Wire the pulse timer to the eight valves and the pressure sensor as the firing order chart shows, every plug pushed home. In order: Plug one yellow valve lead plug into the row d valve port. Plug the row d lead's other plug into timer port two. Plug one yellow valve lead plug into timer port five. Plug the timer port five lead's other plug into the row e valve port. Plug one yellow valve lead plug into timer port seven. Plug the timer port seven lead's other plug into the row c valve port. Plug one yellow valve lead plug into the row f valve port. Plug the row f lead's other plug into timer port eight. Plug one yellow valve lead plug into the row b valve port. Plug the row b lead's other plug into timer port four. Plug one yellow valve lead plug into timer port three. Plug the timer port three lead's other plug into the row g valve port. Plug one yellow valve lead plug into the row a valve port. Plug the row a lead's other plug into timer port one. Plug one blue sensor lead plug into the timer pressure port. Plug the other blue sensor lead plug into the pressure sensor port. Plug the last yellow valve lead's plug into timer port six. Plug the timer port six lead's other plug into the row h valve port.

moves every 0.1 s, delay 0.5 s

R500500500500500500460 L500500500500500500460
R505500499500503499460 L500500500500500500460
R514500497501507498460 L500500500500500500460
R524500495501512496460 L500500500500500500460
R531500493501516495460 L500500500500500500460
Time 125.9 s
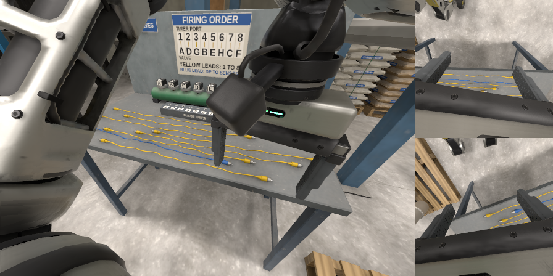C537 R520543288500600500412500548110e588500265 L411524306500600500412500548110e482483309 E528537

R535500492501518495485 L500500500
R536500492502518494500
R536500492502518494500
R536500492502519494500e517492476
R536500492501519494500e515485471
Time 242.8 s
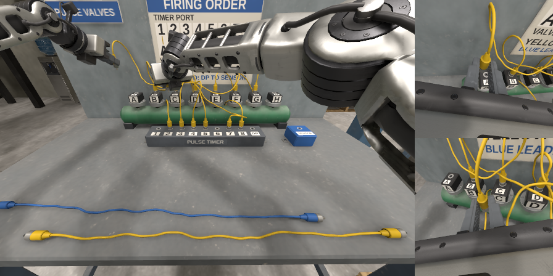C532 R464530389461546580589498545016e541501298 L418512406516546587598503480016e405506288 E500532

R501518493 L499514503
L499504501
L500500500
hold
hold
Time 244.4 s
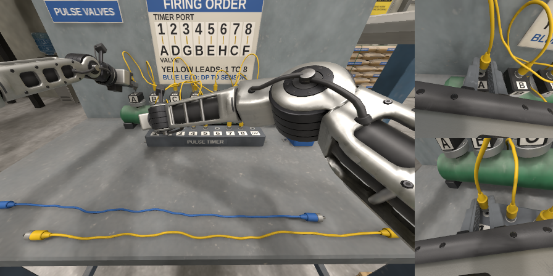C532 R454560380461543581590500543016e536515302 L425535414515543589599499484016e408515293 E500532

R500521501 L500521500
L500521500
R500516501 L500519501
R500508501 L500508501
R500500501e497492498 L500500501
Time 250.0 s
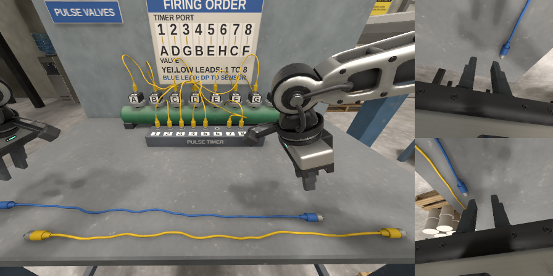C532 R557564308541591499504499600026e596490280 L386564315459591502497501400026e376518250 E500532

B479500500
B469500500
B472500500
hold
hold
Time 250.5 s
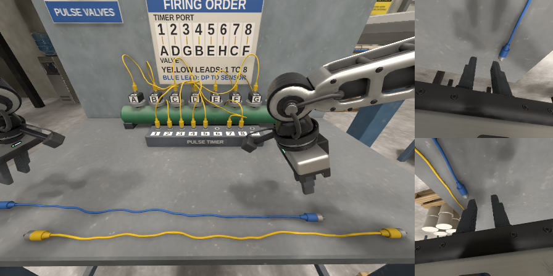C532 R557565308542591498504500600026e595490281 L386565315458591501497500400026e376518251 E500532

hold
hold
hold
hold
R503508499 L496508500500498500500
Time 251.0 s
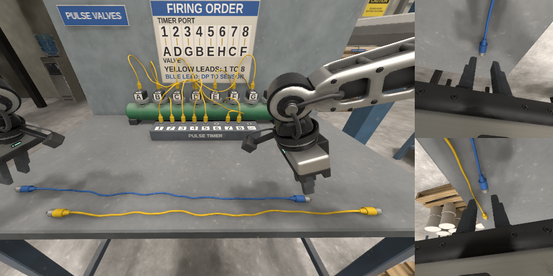C532 R557565308542591498504500600026e595490281 L386565315458591501497500400026e376518250 E500532

R505517498 L493517500500496500500e498510500
R506524499 L491524500500496500500
R506526499e505515508 L492526500500496500500
R504522499e505517509 L495522500
R501516499e504515508 L498516500e499508500
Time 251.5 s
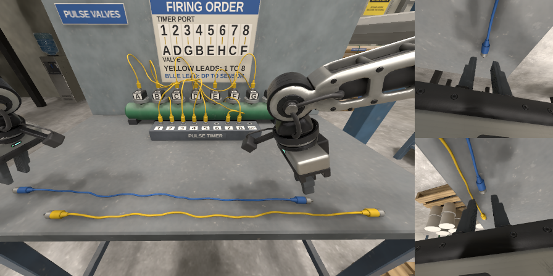C532 R557566308542591498504500600026e596491281 L386566315458591501498500400026e376519251 E500532

R500508500 L500508499
R500503500 L500503499
hold
R500500500500500500474 L500500500500500500474
hold
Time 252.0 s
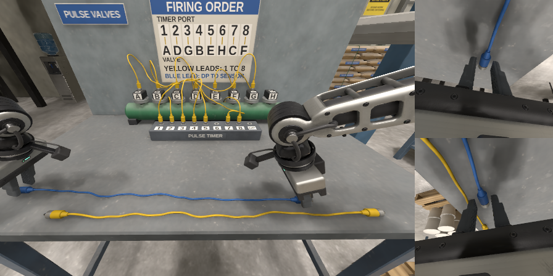C532 R560577308542591498504500600026e598497284 L383577315458591498503500400026e375523251 E500532

hold
hold
hold
hold
R501487502 L502486502500499500500
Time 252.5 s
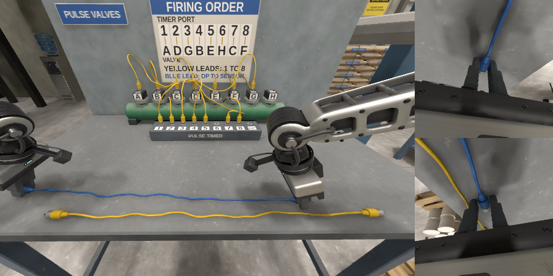C532 R560579308542591498504500600016e598499285 L383579315458591499503500400016e375524250 E500532

R503473505501501501500 L506472505501498499500
R509465514504504505500 L516464513504497495500
R515464523507507508500 L527465521506494492500
R520467531509509510500 L536467528508492489500
R522471534510509511500 L539471531509492488500
R523473535510509511500e516503483 L540473532509492488500e517478523
R522473536510510511500 L540473533509492488500
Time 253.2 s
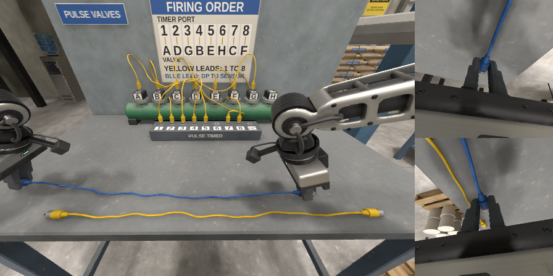C532 R561569311539592500506497600016e602496281 L386569317461592500506502400016e376521253 E500532

R522472536511510511500 L540472533509491488500
R522472536511510511500 L540472533509491487500
R523472536511509511500 L540472532509492487500
R523472536510509511500 L540472532510492488500
R523472536510510511500 L540472533510492488500
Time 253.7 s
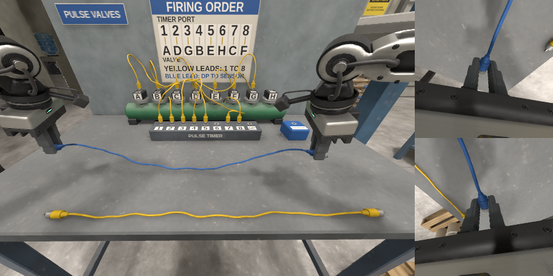C532 R571554326523597510523485596016e611498272 L404554332478597509521513403016e382512263 E500532

R522471536511510511500 L540471533509491488500
R522471536511509511500e495497505 L539472533509491488500e524487517
R523472536511509511500 L540472533510492488500
R523474535511510512500 L540473534510492487500
R523477534511510512500 L540476536510491487500
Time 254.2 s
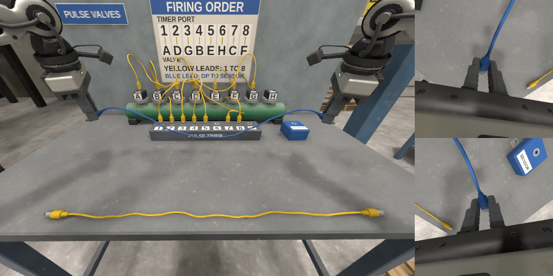C532 R584539346505597525544475586016e614500269 L426539349498597523540522411016e392504274 E500532

R524481532511510512500 L540481537510490487500
R524485529511511512500 L540485538510491487500
R525489526511511512500 L539489539510491487500
R524491525511510512500 L539493540510491487500
R521494524511510512500 L541495538511491487500
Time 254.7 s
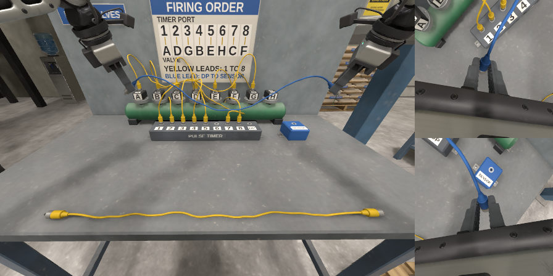C532 R597523367489588546566472570016e610500274 L449523369516590542561524424016e409498286 E500532

R517497523511510512500 L544497535511491488500
R511500521511510511500 L548500527510491489500
R504504519510509510500 L552504520508492490500
R494507516508507508500 L553507510507493491500
R488510514506506507500 L554510502506495492500e525499502
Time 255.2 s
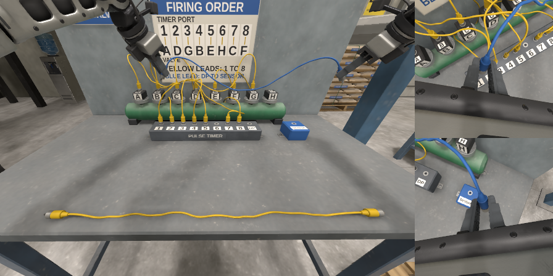C532 R609518379482576563582477552016e608503278 L468518388527577558576520438016e422499294 E500532

R484511512506505506500 L554511497506495493500
R482512511506505506500 L554511496506495494500
R481512511505505506500 L554512495505496494500
R481512511505505506500e501501500 L553513495504496493500
R482513511505505506500e500500501 L553514495505496493500
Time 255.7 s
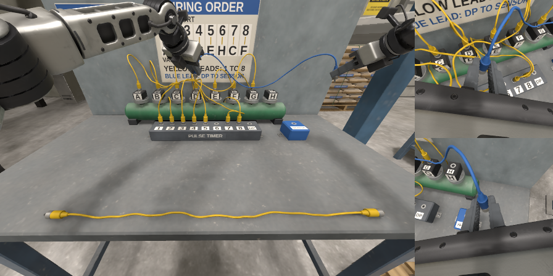C532 R611520390480560577593485535016e610508279 L495520399530562572587512453016e439502300 E500532

R483516509505505506500 L552516494505496494500
R484525504505504505500 L546524494504496495500
R487535499504503504500 L538534494503496496500
R492544492503502503500 L526544494503498497500e518523502
R495549487501501502500e512514490 L514549494502499498500e504525506
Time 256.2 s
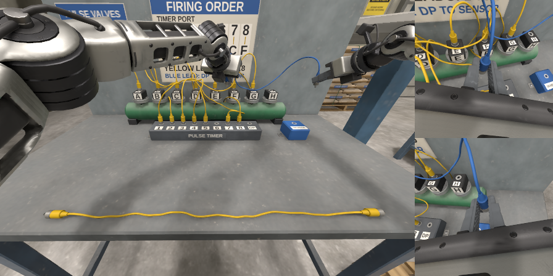C532 R600526396482549585597494524016e613511278 L527527396531550581592504462016e460504300 E500532

R497544486e513519490 L505544496e497523507
R499533488e510517492 L501533497
R500518493 L499518498
R500506497
hold
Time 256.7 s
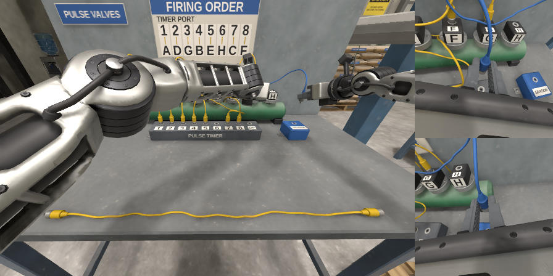C532 R594546395484543589598499518016e617516275 L544546393530543585594500467016e473515300 E500532

L500500500
R500501501 L501501500
R498505501501500501500 L504506498
R495510500 L506510496500500499500
R496512500 L505512497e500511501
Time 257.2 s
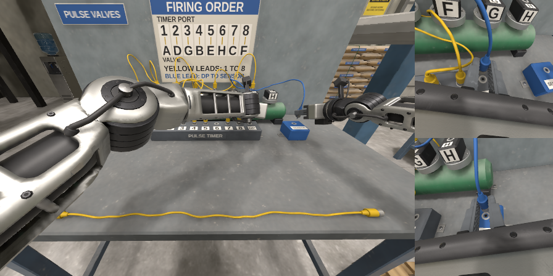C532 R594555391484543589598500518016e619520273 L545556392530543585594500467016e473519301 E500532

R498512500 L502511499e499512502
R500511500 L500511500
R501511500 L500510500
R501513501 L500513500
R501515501 L500515500
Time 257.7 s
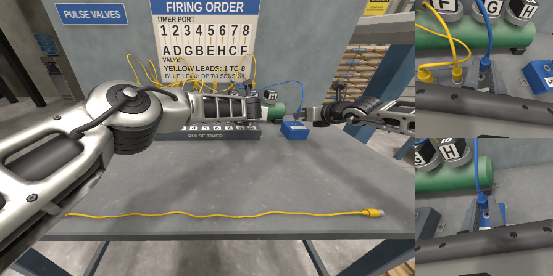C532 R593558391483542589598500518016e619521274 L546558391530543585594499467016e473521301 E500532

R501519501 L501518500
R501521501 L501521500498500501500
R501521501 L501517500
R501516501 L501516500
R501508501e498493502 L501508501
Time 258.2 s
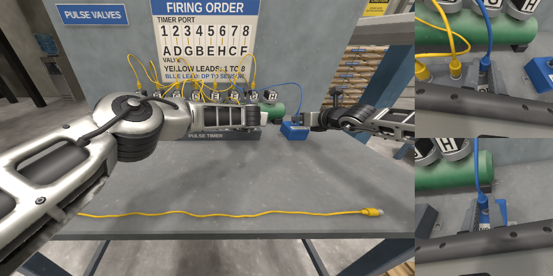C532 R593562392483540590598500519016e620525275 L547562392531541586594499467016e474525303 E500532

R501500501e498488500 L501500501
R500498501 L500498500
L500498500
hold
hold
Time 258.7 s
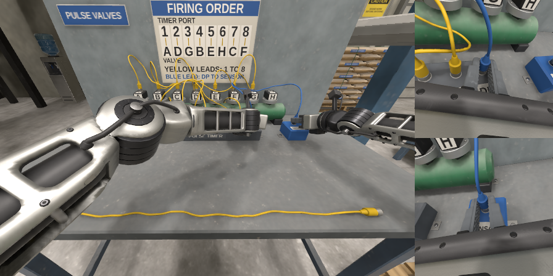C532 R593563392483540590598500518016e620525275 L547563392531540586594499467016e474526303 E500532

R501498500500500500510 L500498500500500500510
hold
hold
hold
hold
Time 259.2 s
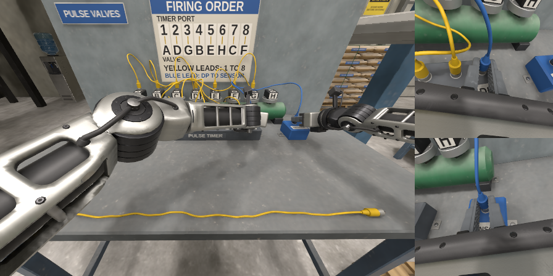C532 R593563391483542589598500518016e619523274 L547563391530543585594499467016e473525302 E500532

hold
R501498494 L498498494
R503492482 L494492482
R506485467 L489484469
R508480456 L485479459
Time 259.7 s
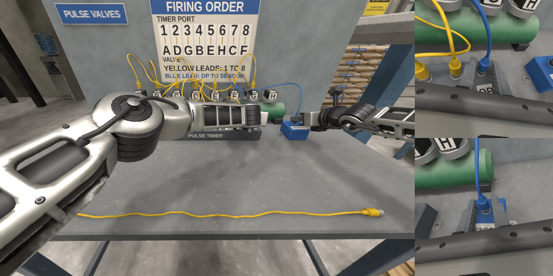C532 R593562392483542589598500518026e619523274 L547562391530543585594499467026e473525302 E500532

R508478452500499499500 L481478454499501501500
R506480452498498498500 L477479453498502503500e466464494
R503486456495496495500 L471485458496504506500e465466491
R500494463492493491500 L465493464493506510500e461471489
R497500470490490488500 L460500469490508512500e459476487
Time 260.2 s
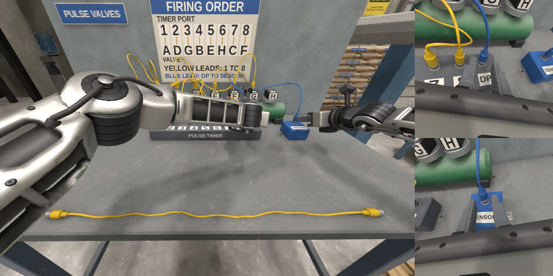C532 R595556379484542589598500518026e626524262 L543557379530543585594499467026e463514303 E500532

R495503475489488488500 L459503473490509514500e460479486
R495504476489488488500 L459504475490510514500e463483485
R495504477489489487500 L459505476489510514500e464486484
R496504477489490487500 L458505476489510514500e465489483
R497504477489489487500 L458504476489510514500
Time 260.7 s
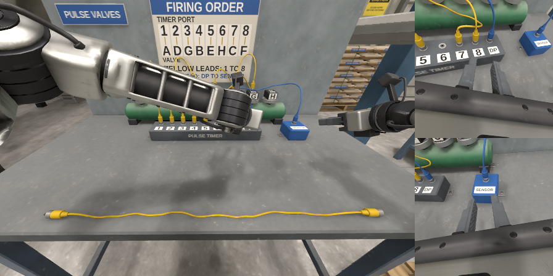C532 R597550358482553583596491527026e631528244 L526550358532554578591508458026e442498298 E500532

R497504477490489488500 L458504476489510515500
R497503477490490488500 L458504475490510515500
R497503477489490487500 L458504475490510514500
R497503477489489487500 L457504475489510514500
R497503477489489488500 L457504476489510514500
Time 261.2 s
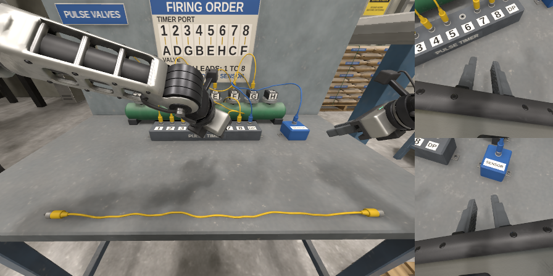C532 R595552346481570568586478547026e632528243 L507552346529572563579519442026e427492291 E500532

R498503477489490488500 L457503476490510514500e478502483
R498502477490490487500 L457502475490510514500e480501482
R498502477490490487500 L457502475489510515500
R499502477489490487500 L456502475489509515500
R499502477489490488500 L456503476489509514500
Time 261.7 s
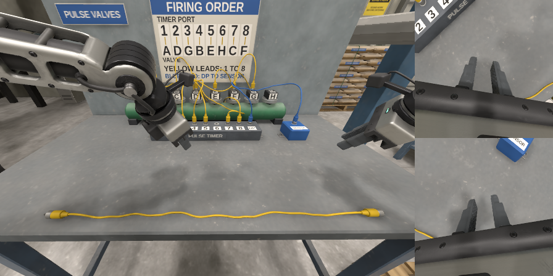C532 R593554332488587548566471569026e631526244 L482554332517589542559525424026e407493281 E500532

R498502476489489488500e498491504 L456502476490510514500
R499502477489489487500e497489505 L456502475490510514500
R499501477489490487500 L456501475489510514500
R499501477489490488500 L456501476489510515500e486505484
R499501478490490488500 L456501477489510515500e487505484
